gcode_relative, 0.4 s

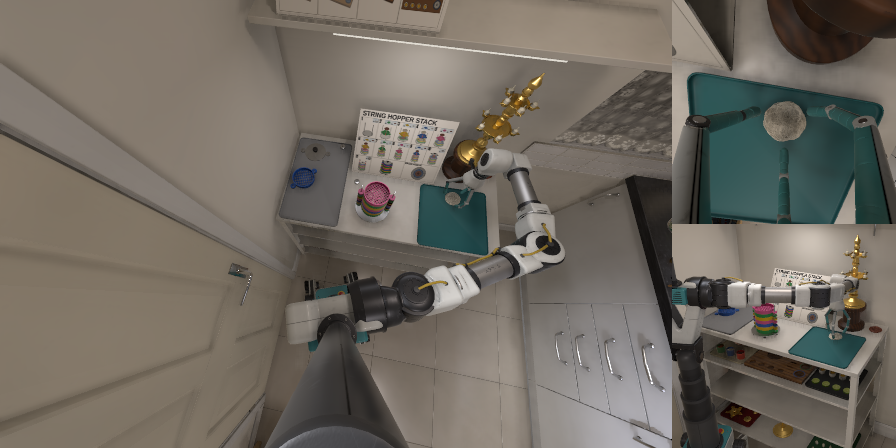R 431 -662 33, 0 0 -100, -64 -77 0, 80, tips 0 -47 200, 40 23 200, -40 23 200. Base. Camera 49 -22 1014, 33 -5 -94, -17 -99 -1

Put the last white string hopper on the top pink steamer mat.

G91 G1 X-1.5 Y-0.9 Z-8.7 A0.0 B0.0 C0.0 S80.6
